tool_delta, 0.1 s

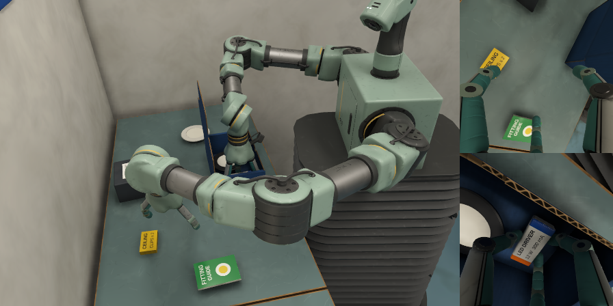R -18 776 897, 0 100 0, 18 0 -98, 41, tips 0 -35 148, 20 16 145, -20 16 146. L -181 662 674, 4 89 46, 28 -45 85, 129, tips 0 73 147, 63 -36 147, -63 -36 147. Base. Camera 796, -4 60 80, 100 7 0

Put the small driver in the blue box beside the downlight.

R500500500500500500505t500497500i503501500m497501500 L524482514514492521485t500493500i491505500m509505500 B500500500
